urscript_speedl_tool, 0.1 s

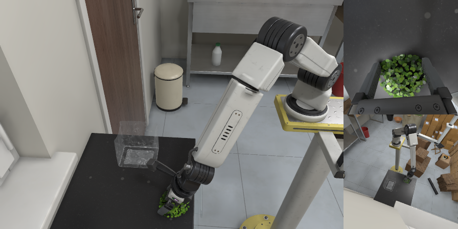R -18 695 434, -43 89 15, 32 0 95, 68. Camera 712, 0 65 76, 100 1 0

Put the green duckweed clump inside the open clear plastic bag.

speedl(in_tool([-0.094, 0.010, -0.041, -0.03, -0.28, -0.01]), a=5)
rq_move(0)
